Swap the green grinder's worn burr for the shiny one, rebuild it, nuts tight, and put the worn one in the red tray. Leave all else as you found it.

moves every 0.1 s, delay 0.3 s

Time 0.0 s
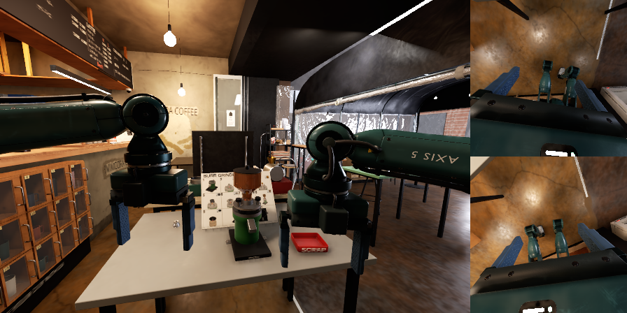C508 R537560317500600500599500489110e601517278 L465549317501600500599499489110e401508282 E507508

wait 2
R500501500e501498501 L500501500e499497501
Re502495501 Le498494501
Re502492501 Le497492502
Re503491502 Le497491502
Re503490503 Le497488502
Re503489503 Le497487503
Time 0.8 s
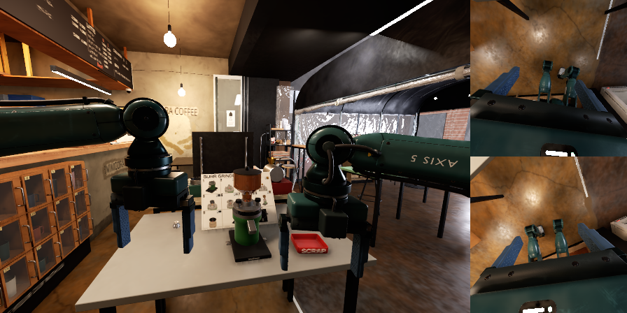C508 R537562317500600500599500489110e601518278 L465551317501600500599499489110e400509282 E507508

Re503488503 Le497487503
Re502488503 L500500499e497487503
R500500501e502489502 Le497488502
Re501491502 Le498489502
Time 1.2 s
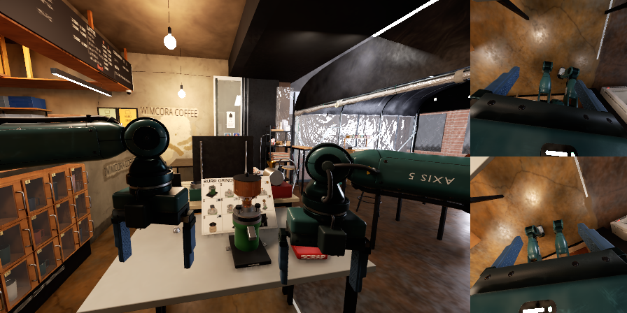C508 R537570317500600500599500489110e603521279 L465558317501600500599499489110e399511283 E507508

Re501492502 Le498491502
R500499500 L500499500
Re501497501 L500499500e499496501
hold
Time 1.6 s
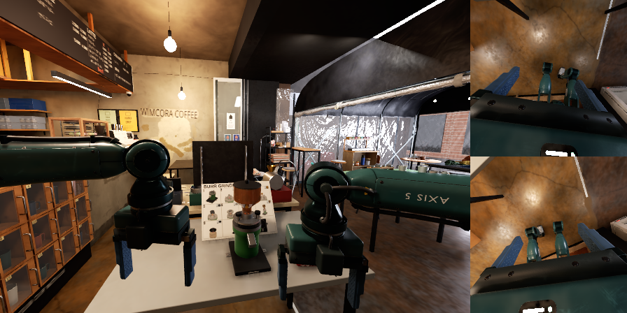C508 R537577317500600500599500490110e603524281 L465566317501600500599499489110e398513284 E507508

hold
hold
hold
L497500501500505500460
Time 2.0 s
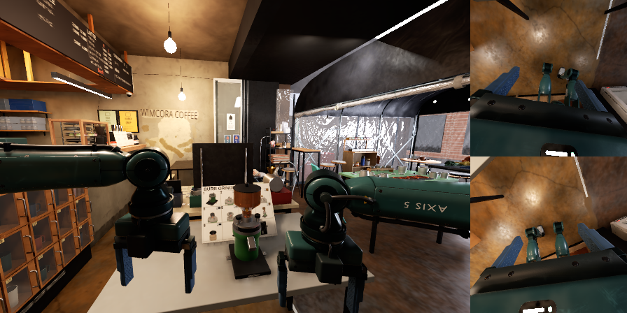C508 R537580317500600500599500490110e604525281 L465569317501600500599499489110e398514285 E507508

L492501503500510500460
L485503506500519500460
L479504509500528500460
L474505511500534500468
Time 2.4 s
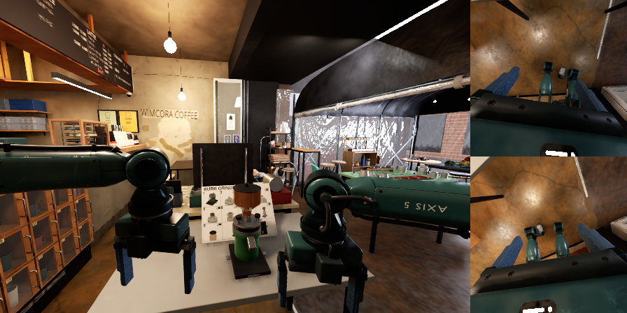C508 R537580317500600500599500489110e604525281 L465569317501600500599499486110e397515285 E507508

L471506512500539500500e483517492
L469506512500541500500e484516491
L469506512500541501500e485515491
L469506512500541501500
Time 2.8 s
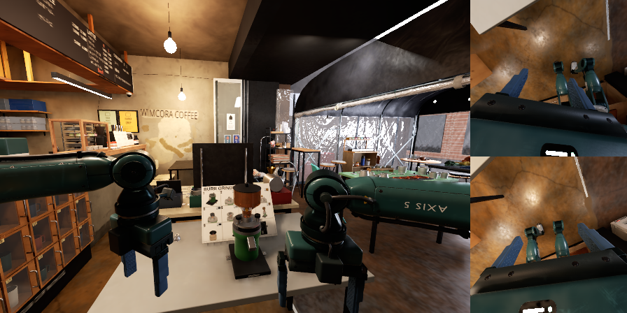C508 R537580317500600500599500489110e604525281 L456570321501600500586499449074e391522283 E507508

L469506512500541501500
L469506513500541500500
L469506513500542500500
L469506512500542501500e492509492
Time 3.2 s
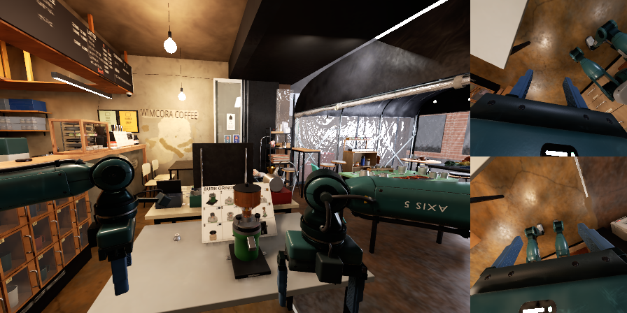C508 R537580317500600500599500489110e604525281 L442573326501600499540499408060e385529279 E507508

L469506512500541501500
L470506512500541500500
L469507512500541500500
L469506513500542501500
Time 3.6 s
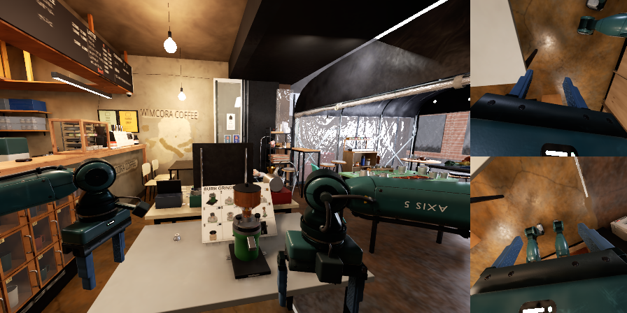C508 R537580317500600500599500489110e604525281 L428576331500600499478499402060e380535276 E507508

L470506512500541501500e497504496
L473506511500537500500e497503496
L476504509500532500500e498502497
L483503507500523500500e499502499
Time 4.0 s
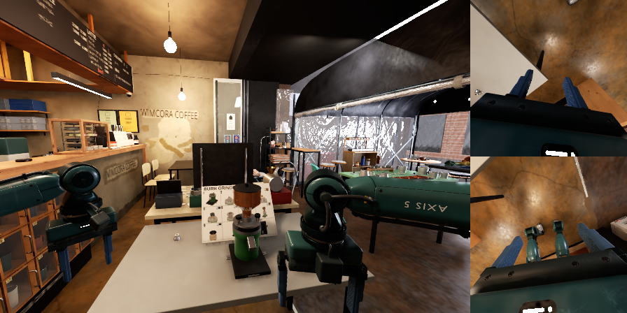C508 R537580317500600500599500489110e604525281 L415579337500600499425500434060e378539274 E507508

L490502504500514500500
L496501502
L499500501
hold
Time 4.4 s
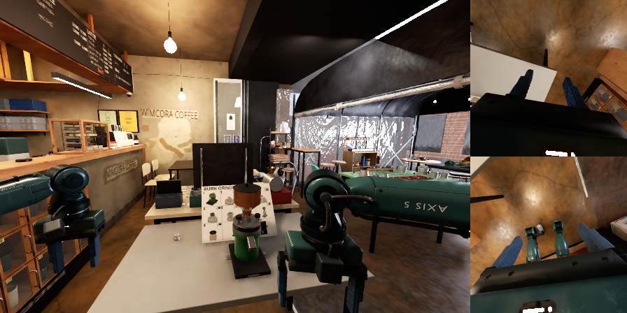C508 R537580317500600500599500489110e604525281 L404581341500600499403500476060e377540273 E507508

hold
hold
R497502498499502502500
R492504496497505504500
R487507493495507507500 L500500500501501500500
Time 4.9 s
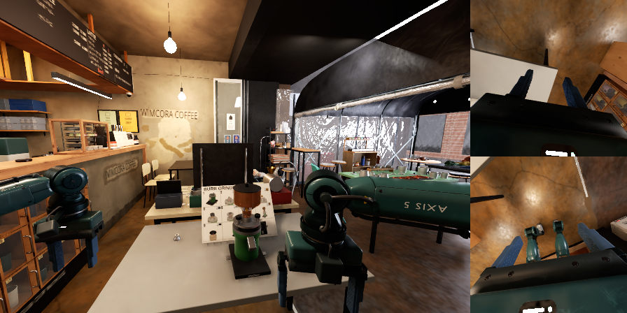C508 R537580317500600500599500489110e604525281 L403581341500600499402500480060e377540273 E507508

R481509490494510510500
R476510486491514513500 L500500500500500500500
R472509484487518515500
R468508481484521516500e506523504
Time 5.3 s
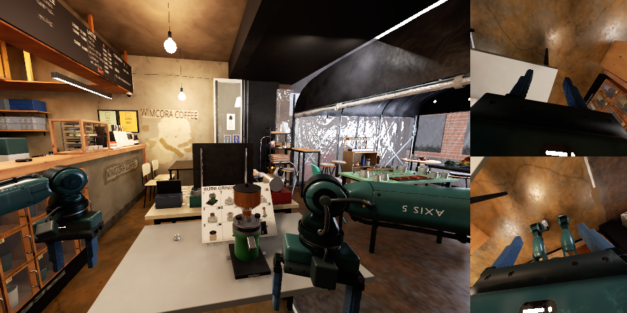C508 R533583314492600495598507481110e604527282 L403581341500600500402500481060e377541273 E507508

R465505479480524517500e506526504
R463500479476527518500e506528503
R462495480471529518500e508530501
R463491481466531517500e507531500
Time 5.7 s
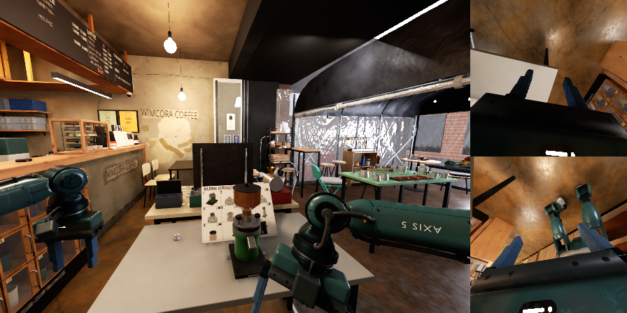C508 R519586306466592480584521450110e606534283 L403581341500600500402500481060e377540273 E507508

R465485485461532516500e507531498
R469480490456532515500e507533497
R473478497451532514500e507535494
R479477504447530513500e507534492
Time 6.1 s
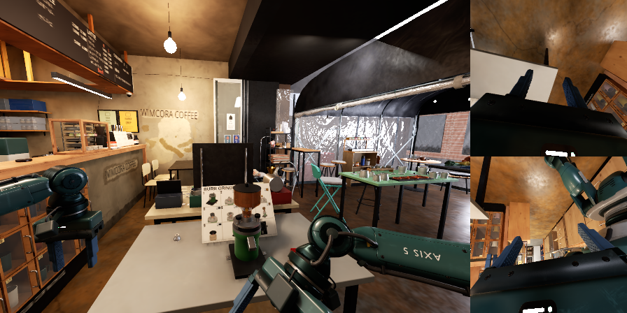C508 R503583298433566466548504412110e608547284 L403581341500600500402500481060e377541273 E507508

R485478511444528512500e506535490
R491481517442526511500e505534488
R497487522441523511500e505532486
R502493526441521511500e505532484 L500500499
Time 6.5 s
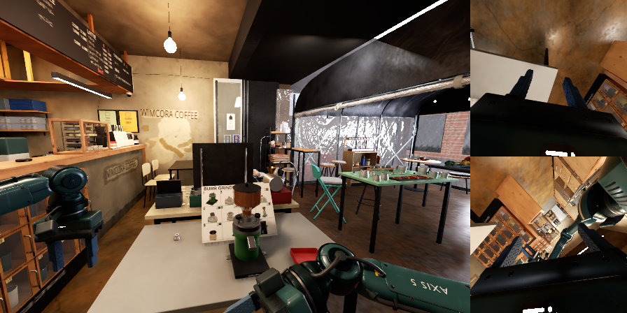C508 R492573297408524470510440421110e611561282 L403581341500600500402500481060e377540273 E507508

R506500528442518511500e504529484
R510507529443516512500e504525483
R512513527446514512500e503523483
R513518524449513512500e503521483
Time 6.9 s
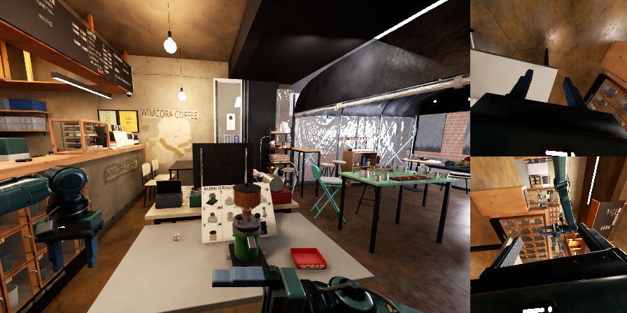C508 R491569307400493498507400496110e614575276 L403581341500600500402500481060e377540273 E507508

R514521521453512512500e503519483
R514523517458510511500e502516484
R513524513463509510500
R511523510468508509500
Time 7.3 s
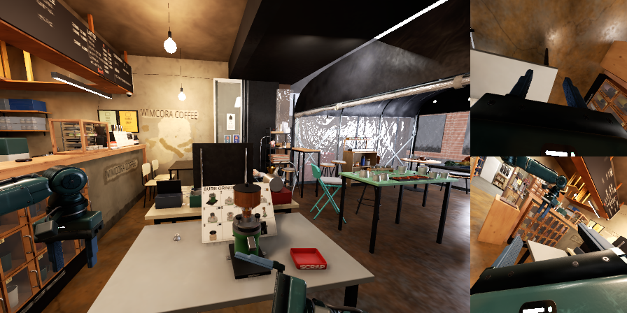C508 R497575319405487529530431566110e615585269 L403581341500600500402500481060e377541273 E507508

R509520507473507507500
R508517504479506506500
R506512502485504504500
R503508501491502502500
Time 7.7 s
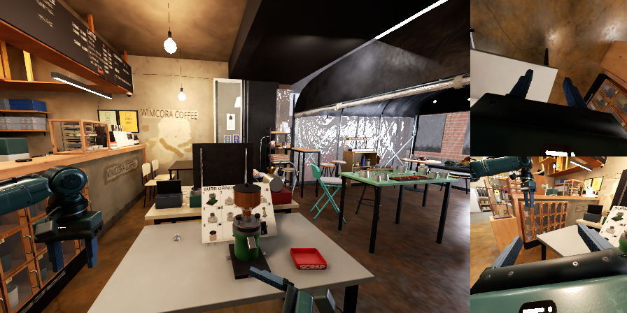C508 R502586324412495547547480586110e616591262 L403581341500600500402500481060e377541273 E507508

R501503501
hold
R500500500500500500500
hold
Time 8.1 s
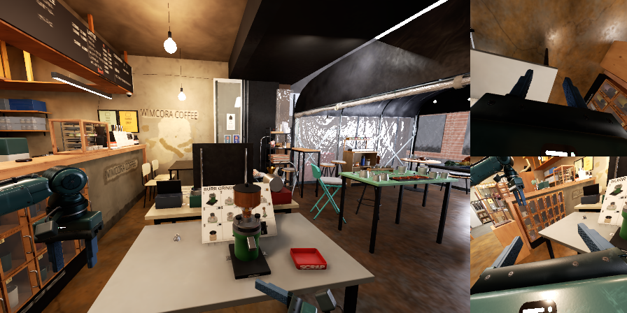C508 R504590325415500552552500585110e617593259 L403581341500600500402500481060e377541273 E507508

hold
B502499501
B507495502
B513490503
B519486505
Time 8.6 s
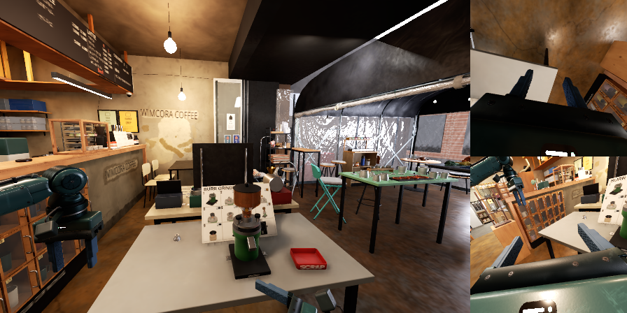C508 R504590325415500552552500585110e617593259 L403581341500600500402500481060e377541273 E507508

B525482507
B531479508
B535475509
B539472510
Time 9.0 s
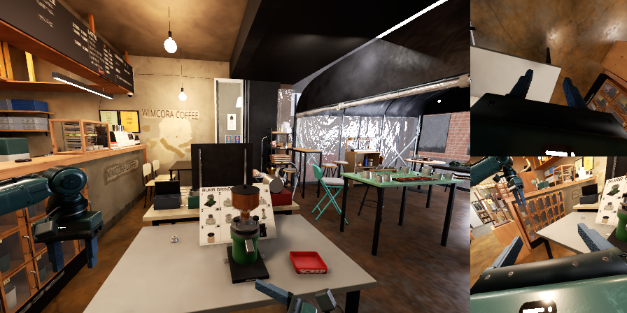C507 R504590325415500552552500585110e616593258 L403581341500600500402500481060e376541272 E507508

B543469512
B547467513
B549466513
B550465513
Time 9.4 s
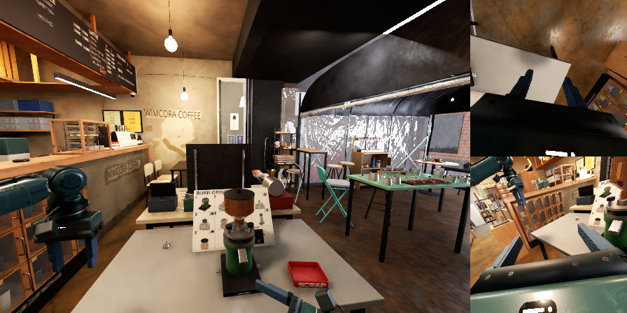C507 R504590325415500552552500585110e615593257 L403581341500600500402500481060e375541271 E507508

B551464514
B552464514
B551464513
B550465513
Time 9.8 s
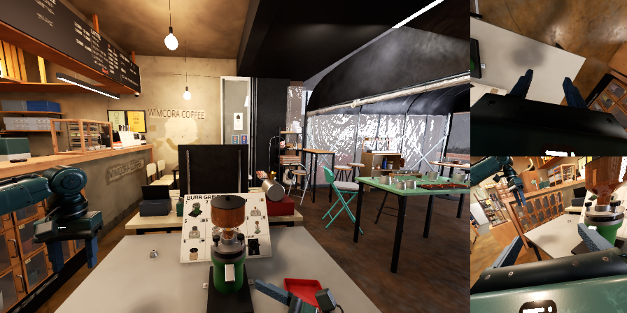C508 R504590325415500552552500585110e615593256 L403581341500600500402500481060e375541271 E507508

B548466513
B545468512
B541471511
B537474510
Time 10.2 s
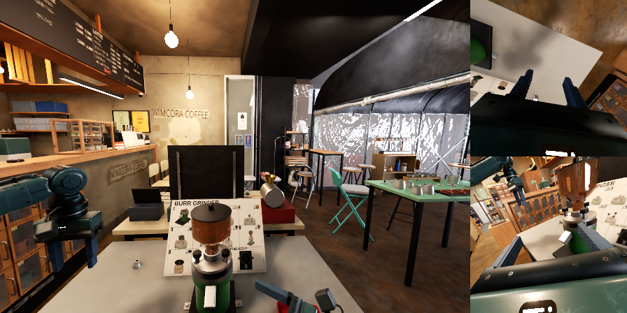C508 R504590325415500552552500585110e615593256 L403581341500600500402500481060e375541271 E507508

B533477509
B528480507
B522484506
B516488505
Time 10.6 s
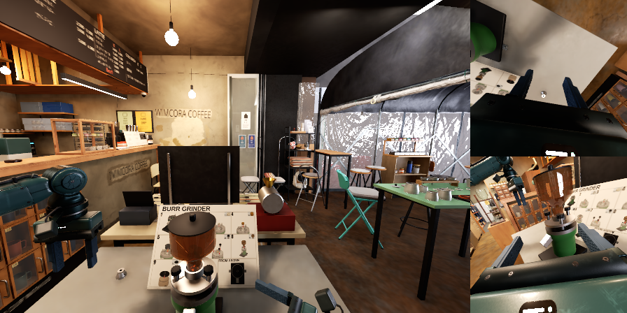C508 R504590325415500552552500585110e615593257 L403581341500600500402500481060e375541271 E507508

B510493503
hold
hold
hold
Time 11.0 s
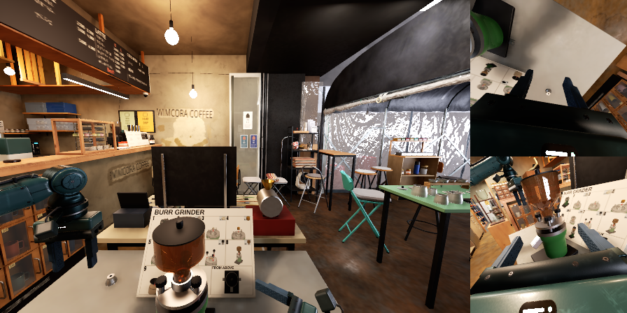C508 R504590325415500552552500585110e616593259 L403581341500600500402500481060e376541272 E507508

hold
hold
E506507
E523529
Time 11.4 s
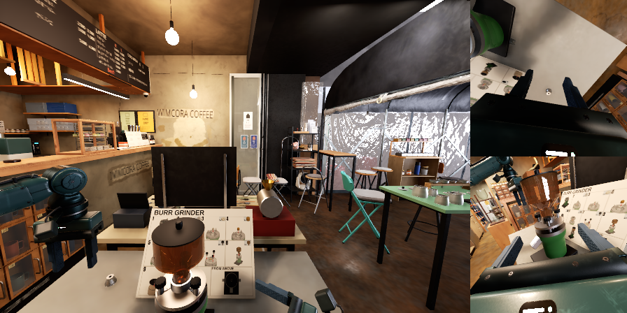C508 R504590325415500552552500585110e617593259 L403581341500600500402500481060e377541273 E507508

E548559
E567584
E573592
E561577
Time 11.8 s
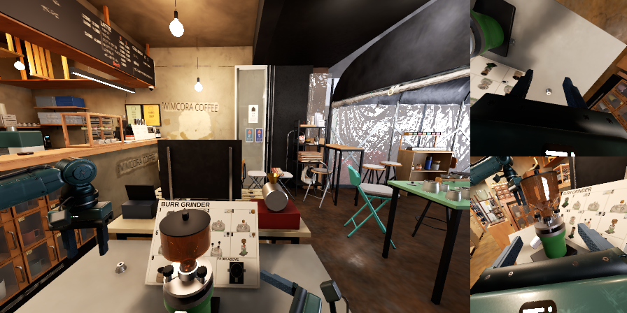C511 R510589325418500557557500582110e618592253 L409580346500600500401500486060e379539279 E510511

E538547
hold
hold
hold
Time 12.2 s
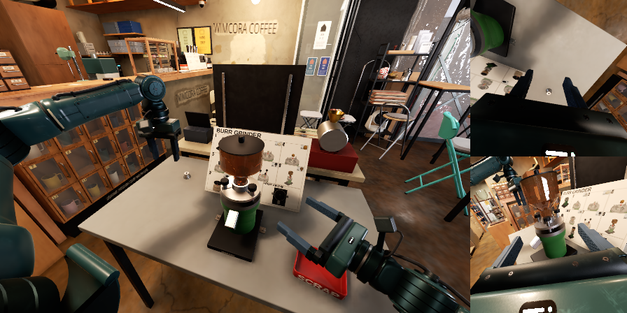C532 R537580319437500578578500563110e621583219 L447571367500600500401500515060e399530312 E526532

hold
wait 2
R496500505500500500462
R491500512
R485500520500499500500
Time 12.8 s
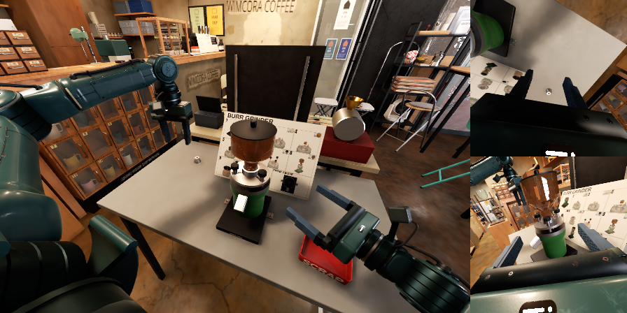C535 R541579318440500580580500560110e621582215 L453570370500600500402500519060e403529316 E529535

R480500526
R479500528
R480501526
R485500519500499500500
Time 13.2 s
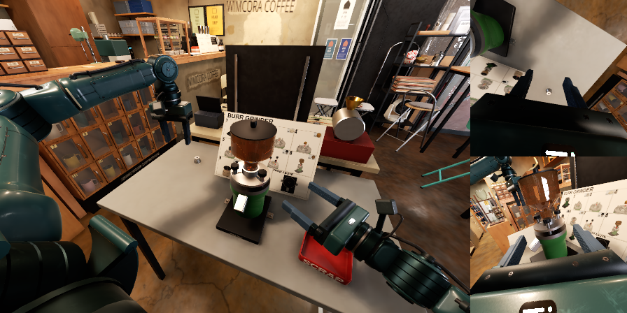C535 R537579323439500580580500561089e619584221 L453570370500600500402500519060e403529316 E529535

R491500512
R496500505
R499500501
R500500500
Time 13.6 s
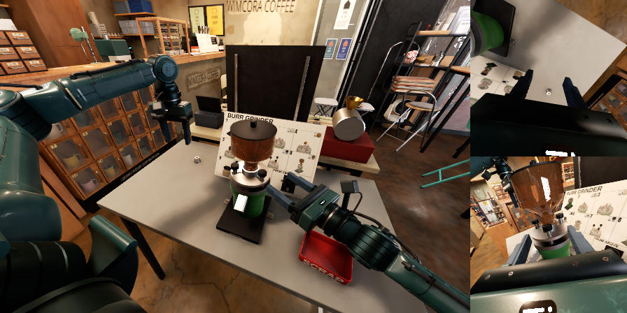C535 R528579333439500579579500561072e612586234 L453570370500600500402500519060e403529316 E529535

hold
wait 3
R494501505500500500486
R488501511
R483501517
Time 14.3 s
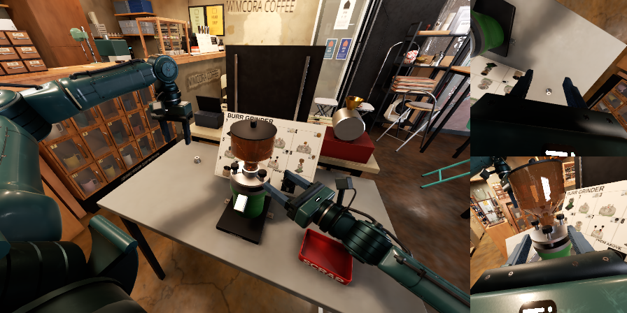C535 R527579335438500579579500562072e611586236 L453570370500600500402500519060e403529316 E529535

R481501521
R481500522
R483500521
R484500521
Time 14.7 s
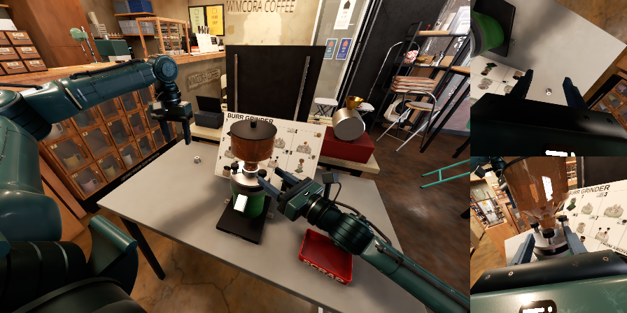C535 R521580340438500579579500562058e607587241 L453570370500600500402500519060e403529316 E529535

R484500521
R487500517
R491500512
R495500507
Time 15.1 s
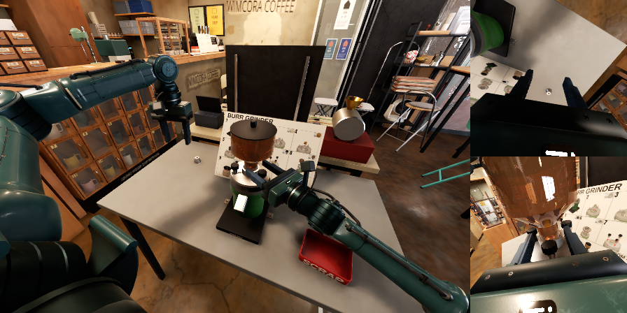C535 R513580350438500579579500562058e599587250 L453570370500600500402500519060e403529316 E529535

hold
hold
R501500499500501500460
R501500500500501500460
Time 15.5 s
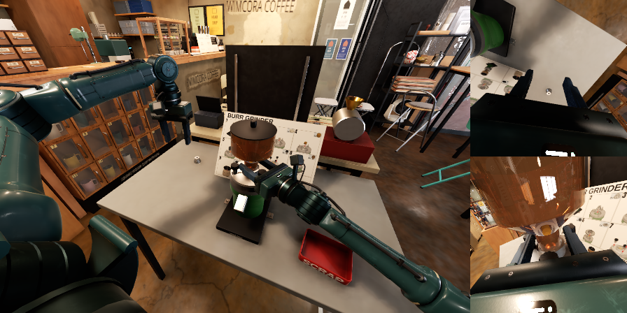C535 R510580355438500579579500562058e594586255 L453570370500600500402500519060e403529316 E529535

R500500500500500500460
R500500500500500500460
R500500500500500500490
R500500500500500500490
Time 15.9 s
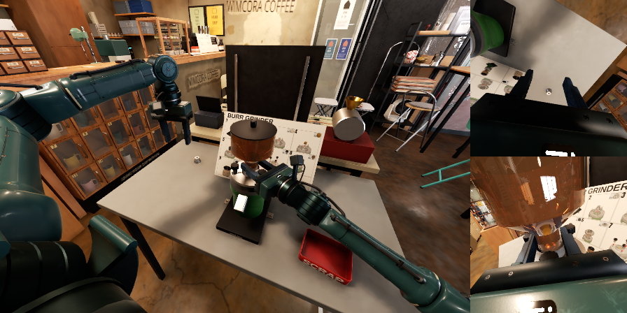C535 R510580355439500579579500561042e594587255 L453570370500600500402500519060e403529316 E529535

R500500500500500500490
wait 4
R500492500
R500484500 L501500500500500500494
R500477500 L507500499500502500500
R500476499 L516501498500504500500
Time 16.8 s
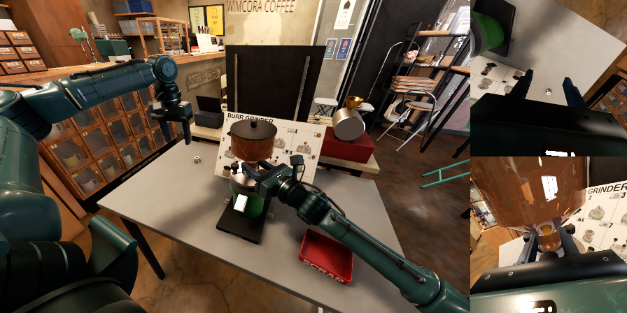C535 R510580355439500579579500561042e594587255 L453570370500600500402500519060e403529316 E529535

R503475498 L528501497500507500500
R510478496 L537502496500510500500
R522486491 L544502495500512500500
R534495487 L548502495500512500500e530489516
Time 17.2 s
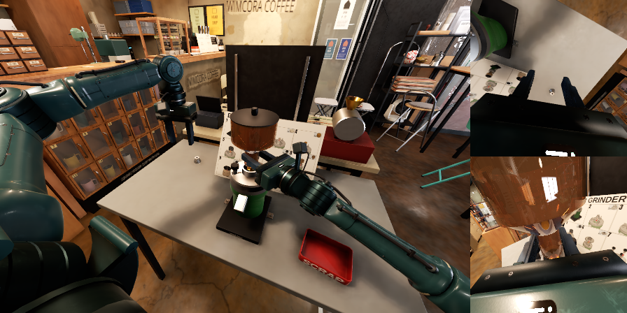C535 R510570354439501579579500561042e596582257 L458570369500600500403500523054e404529317 E529535

R542498484 L549502495500513499500e532489515
R546499482 L549502495500513499500e534493515
R547499481 L549502495500513500500e536495514
R547500481 L549502495500513500500e538494512
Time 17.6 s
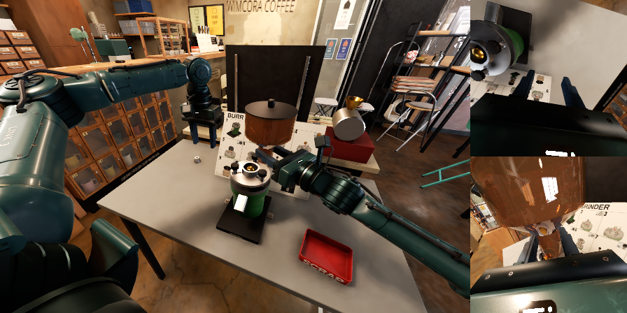C535 R522565350439500579579500561042e605576254 L477571367499600500408499540054e415525324 E529535

R547499481 L548502495500512499500e539495510
R546499482 L546502495500512499500e538497508
R546500482 L540502495500511499500e534499506
R547500482 L531503496500508500500e527500503
